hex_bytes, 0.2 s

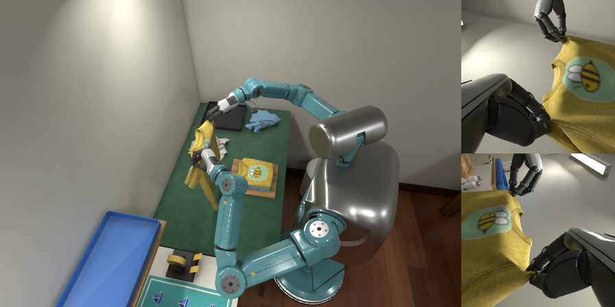R -123 759 801, -75 66 0, -45 -52 -72, 0, tips 13 48 121, 23 55 126, 4 49 123. L -168 759 557, -70 66 28, 16 52 -84, 0, tips 17 -42 123, 22 -55 126, 4 -50 123. Base. Camera 1195, -4 78 62, 100 5 0

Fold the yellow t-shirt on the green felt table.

8439068BC7CA7D1821FFF8008008008008008008008008007038AB86A8307D47E6FFF800800800800800800800800800800800800
